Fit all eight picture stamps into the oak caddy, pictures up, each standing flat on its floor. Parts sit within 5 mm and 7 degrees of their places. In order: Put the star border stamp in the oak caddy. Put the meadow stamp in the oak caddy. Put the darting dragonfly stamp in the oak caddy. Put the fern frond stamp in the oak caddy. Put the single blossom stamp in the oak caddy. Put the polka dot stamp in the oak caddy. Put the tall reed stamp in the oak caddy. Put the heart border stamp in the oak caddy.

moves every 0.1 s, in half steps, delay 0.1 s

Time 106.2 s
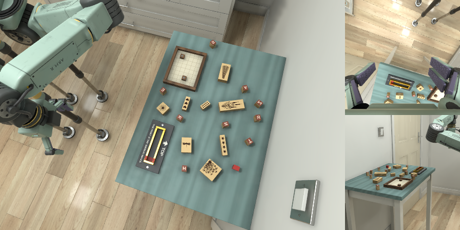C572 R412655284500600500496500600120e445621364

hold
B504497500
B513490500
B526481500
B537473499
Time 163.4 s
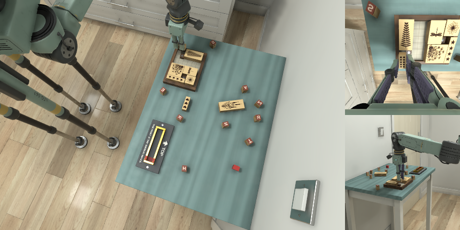C572 R497688383500600500470500405017e428637440

R500502500
R500502500
hold
hold
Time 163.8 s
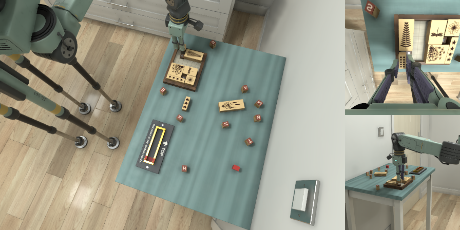C572 R497689383500600500470500404017e428638440

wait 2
R500502500
R498504501
R498508501
R500510500
R502512499
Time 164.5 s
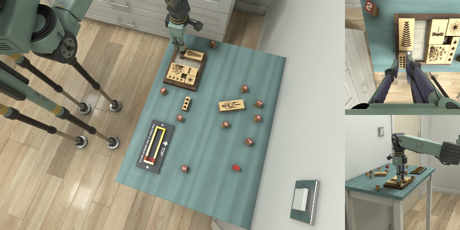C572 R497690383500600500470500404017e428638440

R502510499
R500510500
R500510500
R501510502e501514502
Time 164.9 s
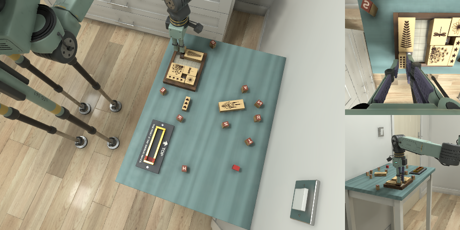C572 R497692383500600500470500405017e428639441

R500510500
R500512500
R500510500
R501510502
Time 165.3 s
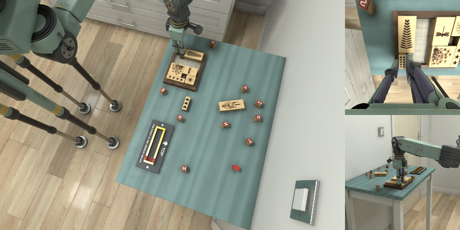C572 R497695383500600500470500404017e428642441

R501510502
R501510502
R500508500
hold
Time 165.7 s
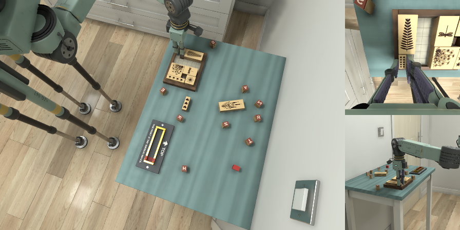C572 R497696383500600500470500405017e428642441

R500498500
hold
hold
hold
hold
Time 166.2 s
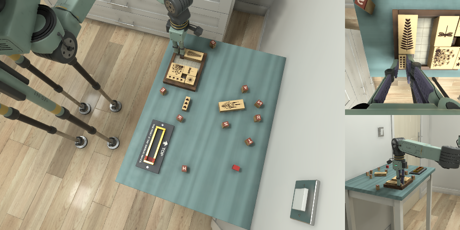C572 R497696383500600500470500404017e428642441

hold
R500498500500500500510
R500498500500500500506
hold
hold
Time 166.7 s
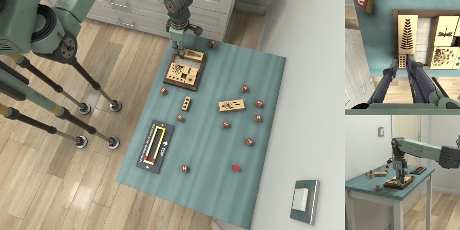C572 R497696383500600500470500404023e428642441

R500498500
R500490500
R500480500
R500472500
R505470496500502500500
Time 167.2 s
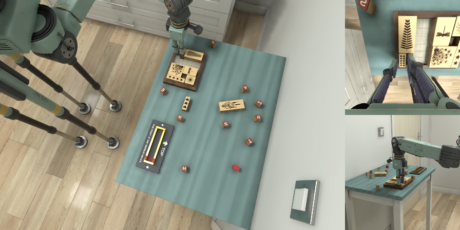C572 R497693383500600500470500404023e428640441

R511478488500506500500
R523488472500514500540
R540496449500528500540
R558500430500538500540
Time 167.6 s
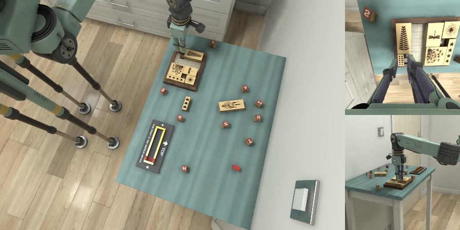C572 R500689380500600500466500406023e431638439

R571500414500546500540
R577500409500550500540
R577500406500552500540
R577500406500552497540
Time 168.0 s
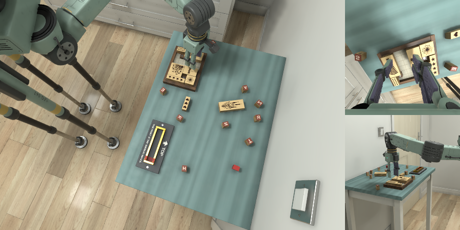C572 R514689363499600500437499422053e450638426

R577500406500550497540
R578500407499550498537
R578500407499552498500
R574504411500550497500
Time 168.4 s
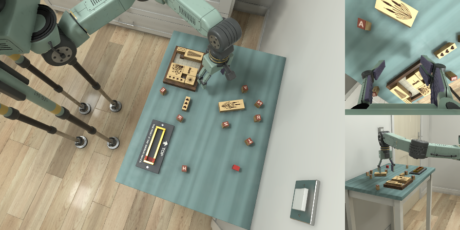C572 R531688342499600500413499451089e468639406

R568508417500544497500
R554516437500534497500
R535524458499524496500
R520524480499512496500
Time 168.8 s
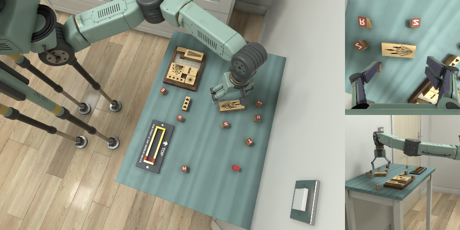C572 R545691324499600500401499484108e478641382

R508516493
R502508499
R500502503500500500500
hold
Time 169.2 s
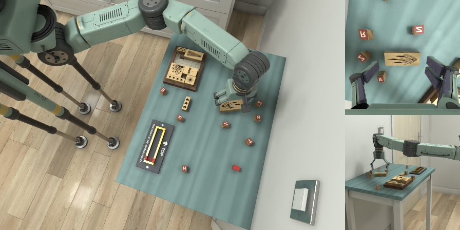C572 R547694322500600500401500487108e479642381

R500500500
hold
hold
R500508500
R502516499
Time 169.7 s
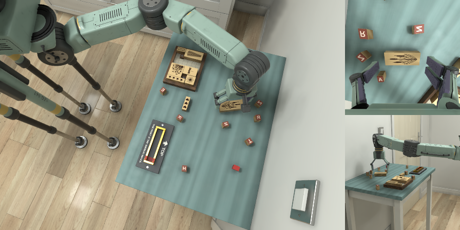C572 R547694322500600500401500487108e479642381

R502524499
R500528500
R498522501
R500514500500498500477
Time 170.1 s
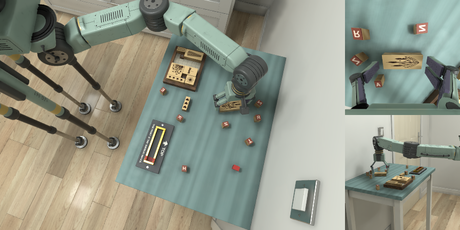C572 R547699322500600500401500487108e479644381

hold
hold
hold
hold
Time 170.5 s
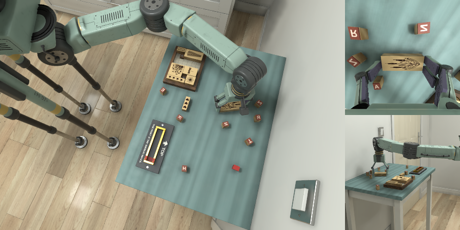C572 R547700322500600500401500486094e479645382

hold
hold
hold
R500498500
R500486500
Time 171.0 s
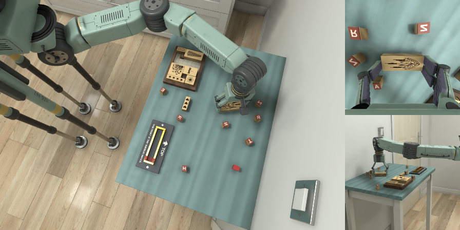C572 R547700322500600500401500486093e479645382

R498472501
R494458508499504498500
R485450519500506500500
R465454539500510500500
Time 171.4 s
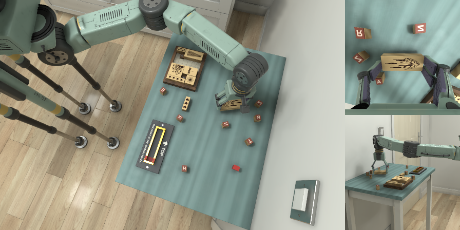C572 R546695323500600500401500488093e479642382

R448464559498514501500
R434476577498520501500e460498597
R428486585500522503500
R423494589501522502500
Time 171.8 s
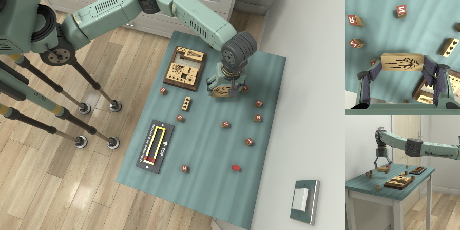C572 R534687337501600500400501500093e469639404

R424498586500524503500
R424500586500524503500
R424502586500522503500
R431504579500520503500e425492569
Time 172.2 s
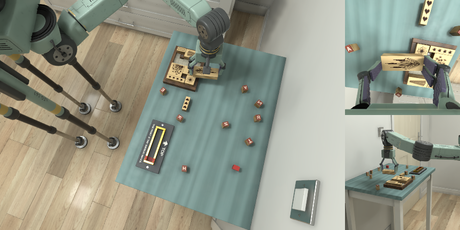C572 R520686353501600500401501515093e458640419

R440506568500518503500e430480556
R457512548501514502500e448488538
R476516527501508502500
R491516511
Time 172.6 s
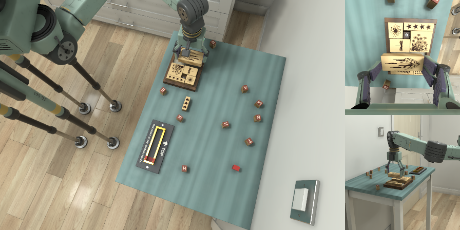C572 R507688368501600500404501529093e443639432

R498512504
R500508500
R500506500
hold
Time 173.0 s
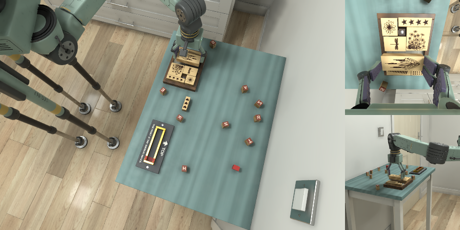C572 R506690369500600500404500529093e442639432

hold
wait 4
R499502498
R499504498
R500508500
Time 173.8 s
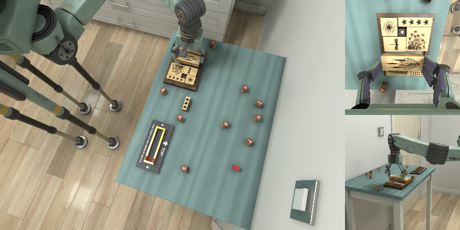C572 R506691369500600500404500529093e442640432

R500510500
R500510500
R500510500
R500510500
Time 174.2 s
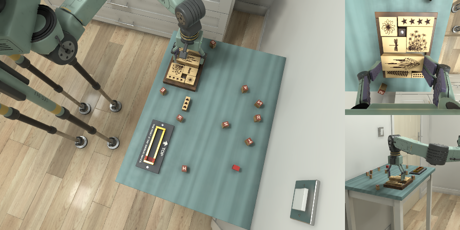C572 R506693369500600500404500529093e442641433

R502510499
R502508499
R502508499
R502510499
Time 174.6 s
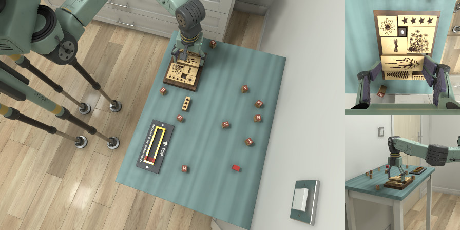C572 R506695369500600500404500529093e443642433

R502510499
R500510500
R500510500
R500510500
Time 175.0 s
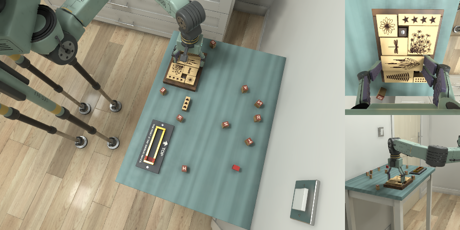C572 R506698369500600500404500529093e443643433

R500506500
R500500500
R500498500
hold
hold
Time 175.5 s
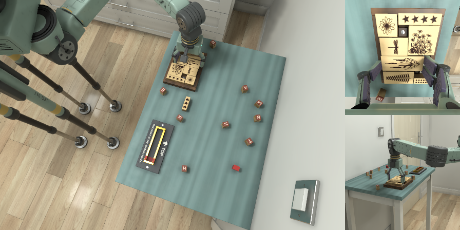C572 R507698368500600500404500529093e443643433

hold
hold
R500500500500500500510
R500498500500500500506
hold
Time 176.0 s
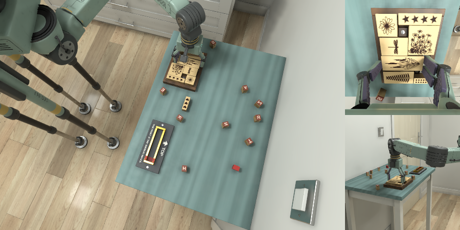C572 R507698368500600500404500529097e443643433

hold
hold
R500494500
R500488500
R500476500
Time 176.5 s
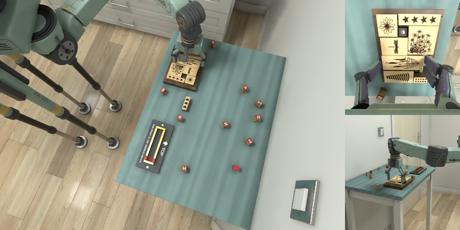C572 R507697368500600500404500529099e443643433

R502468499
R501464489
R500468476500500500460
R496480447500500500460
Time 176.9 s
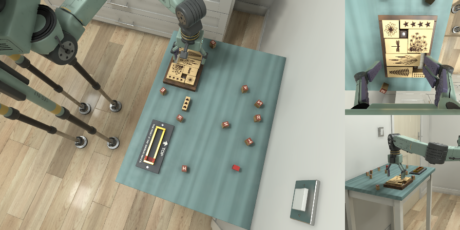C572 R507689366500600500404500529098e444639431

R497492418500502500460
R496500392500502500460
R496502381500500500460
R496502386500500500460
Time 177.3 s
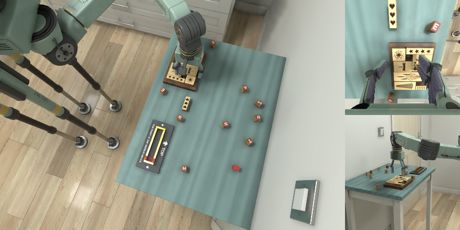C572 R506689345500600500405500530067e456636420

R497502396500502500465
R498506428
R499508456
R500508482
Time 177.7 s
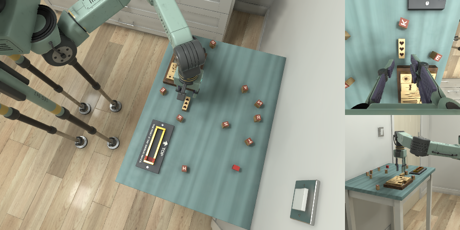C572 R505690328500600501405500530032e465635409

R499506496
hold
hold
hold
hold
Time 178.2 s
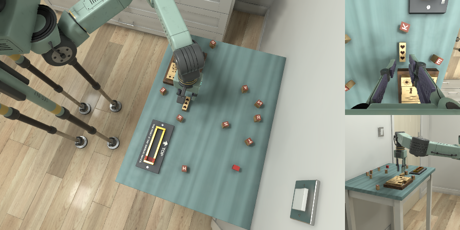C572 R505690328500600500405500531032e465635409

hold
R500510500
R501520502
R501530502
R500532500
R500526500
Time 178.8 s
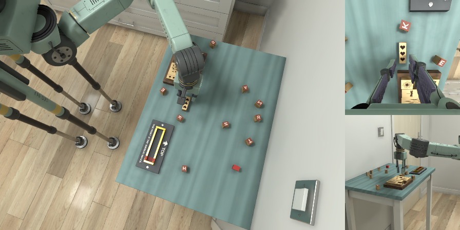C572 R505695328500600500405500531032e465638409

R500516500500500500477
hold
hold
R500500500
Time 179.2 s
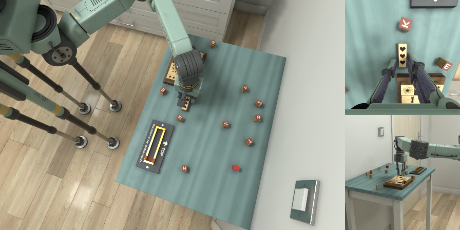C572 R505698328500600500405500531021e466639409

hold
hold
R500498500
R500486500
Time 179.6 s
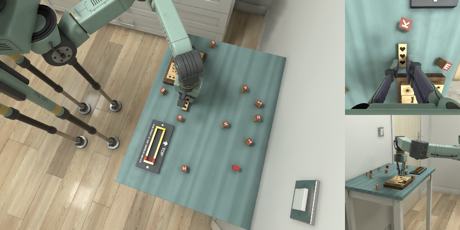C572 R505698328500600500405500531017e466639409

R500472500
R498458510
R496450525
R489456555
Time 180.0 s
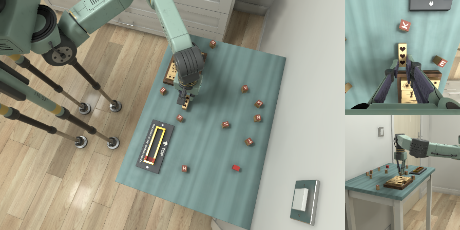C572 R505691329500600500405500531017e464635411

R482466580
R479478601
R477486613
R474494619500498503500e419518574
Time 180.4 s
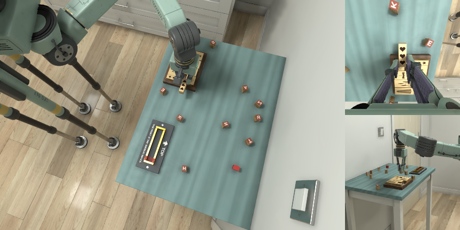C572 R502685344501600500405501531017e454634421

R474498616
R479504606
R483508590
R488512562
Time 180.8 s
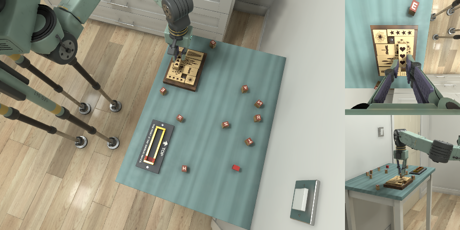C572 R496685372500600499405500530017e433638438

R492516536
R498516515
R500512506
R500508500
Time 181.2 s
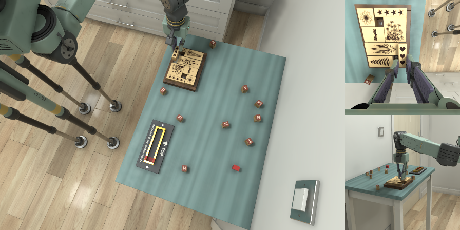C572 R495688379499600500405499530017e430640440

R499506498
hold
hold
hold
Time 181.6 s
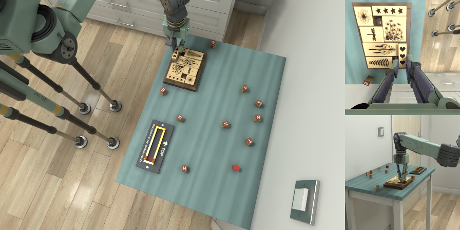C572 R495689379499600500405499530017e430640440

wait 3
R501502502
R501506502
R500508500
R500510500
R500510500
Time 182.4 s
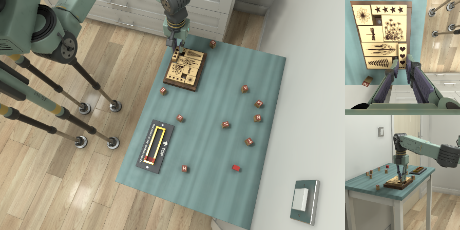C572 R495690379499600500405499530017e430641440

R500510500
R500510500
R500512500
R500512500
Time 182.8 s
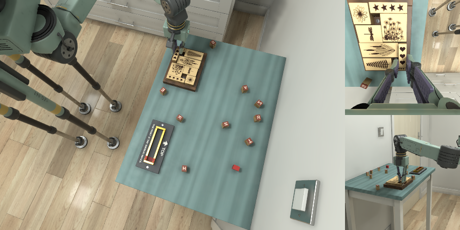C572 R495692379499600500405499530017e429642440

R500510500
R500510500
R500510500
R500510500
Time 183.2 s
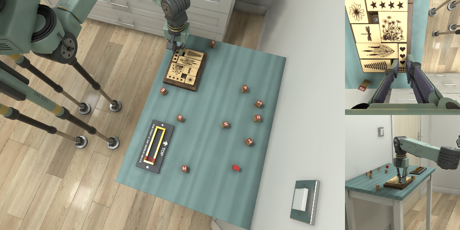C572 R495695379499600500405499530017e429644440

R500510500
R500510500
R500508500
R500500500
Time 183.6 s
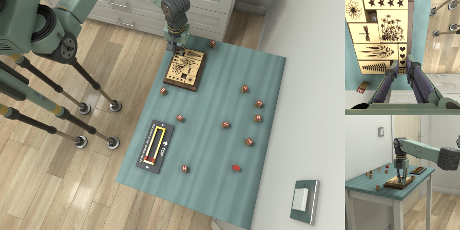C572 R495696379500600500405500530017e429644440

R500498500500500500500
hold
hold
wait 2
R500498500500500500510
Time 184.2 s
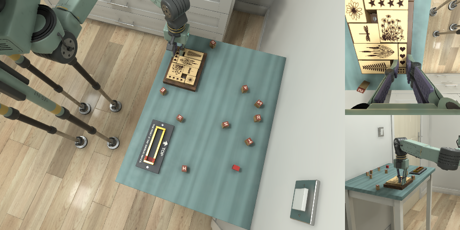C572 R495696379500600500405500530017e429644440

R500498500500500500506
hold
hold
R500498500
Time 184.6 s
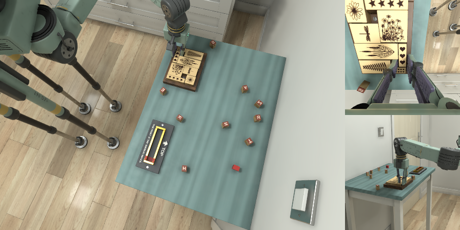C572 R495696379500600500405500530023e429644440

R500492500
R500484500
R500474500
R500468500
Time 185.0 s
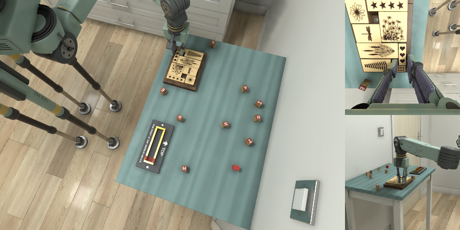C572 R495693379500600500405500530023e429643440

R500470500
R501468502500500500540
R500450500500500500540
R500432500500500500540e491440492
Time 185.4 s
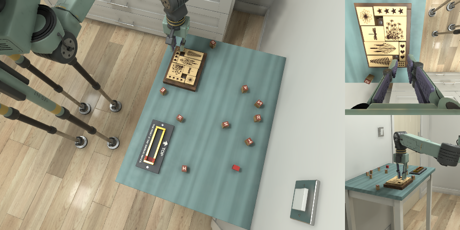C572 R495684379500600500405500530029e429638440

R500424500500500500540e489426488
R500428500500500500540
R500450500500500500535
R500472500
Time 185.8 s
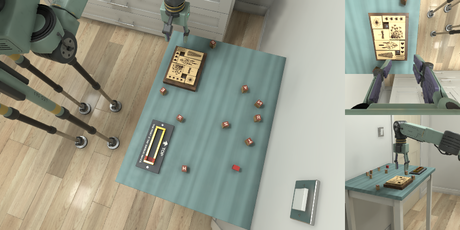C572 R495670379500600500405500530063e428626437

R500490500
hold
hold
hold
